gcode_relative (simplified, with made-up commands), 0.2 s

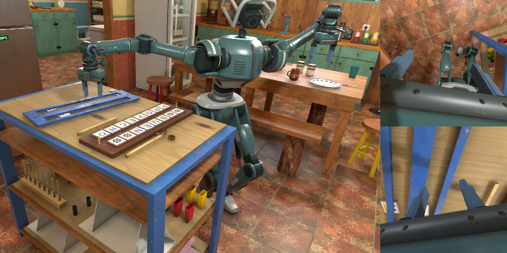R -45 -744 95, 2 1 -100, 64 77 2, 60. L 349 228 310, 0 0 -100, 0 -100 0, 110. Base. Camera 1244 -922 557, -79 43 -43, 45 89 7

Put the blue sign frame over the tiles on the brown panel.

T1 G91 G1 X-27.8 Y-15.4 Z-2.5 A0.3 B0.1 C-15.5 S60.0
